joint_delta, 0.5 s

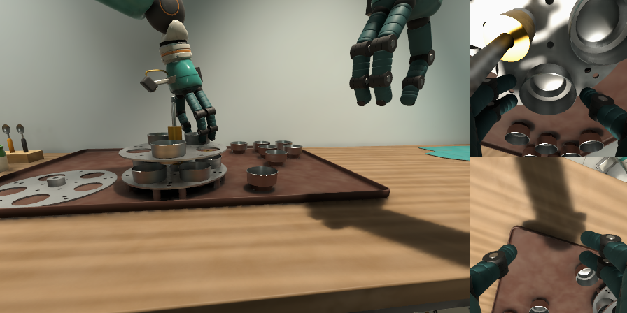R joints 129 42 -77 84 -74 95 106, 518 -5 168, 0 1 -100, -83 56 1, 65, tips 0 -42 145, 12 41 146, -12 40 146. L joints 142 88 -121 100 -71 60 98, 556 336 95, 20 -11 -97, 42 91 -1, 65, tips 0 42 146, 12 -41 147, -12 -41 147. Torso joints 374. Base. Head 27 13. Camera 177 43 149, 87 45 -22, 46 -89 0

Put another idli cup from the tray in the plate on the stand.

R499500500499500500499501t500500500i500500500m500500500 L515431511442526534578501t500501500i500499500m500499500 B500500500 E500500
